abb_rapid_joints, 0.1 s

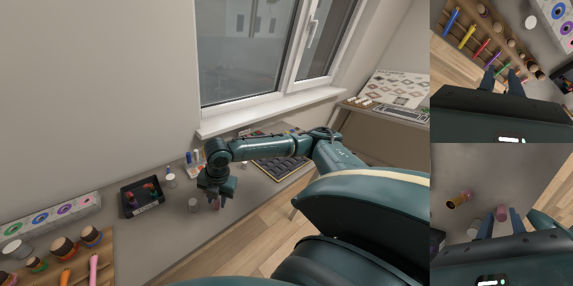R joints 66 58 -76 131 76 -94 125, 334 -205 42, 1 -1 -100, -80 -60 -1, 35. L joints 109 70 -100 118 -81 94 -101, 385 302 162, 1 0 -100, 51 -86 1, 30. Torso joints 330. Base. Camera 103 -48 475, 69 -45 -57, -54 -84 0
T_ROB_R: MoveAbsJ [66.0,57.9,-75.6,131.4,75.8,-93.8,124.6], vmax, fine, tool0;
T_ROB_R: g_MoveTo 34.6;
T_ROB_L: MoveAbsJ [109.4,69.9,-99.7,118.4,-80.5,93.8,-100.9], vmax, fine, tool0;
T_ROB_L: g_MoveTo 29.7;
Set_torso [329.9];
Set_base [0.0,0.0,0.0];

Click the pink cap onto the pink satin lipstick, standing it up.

T_ROB_R: MoveAbsJ [65.1,57.7,-76.2,131.0,74.3,-92.9,124.5], vmax, fine, tool0;
Set_base [0.1,0.0,0.0];
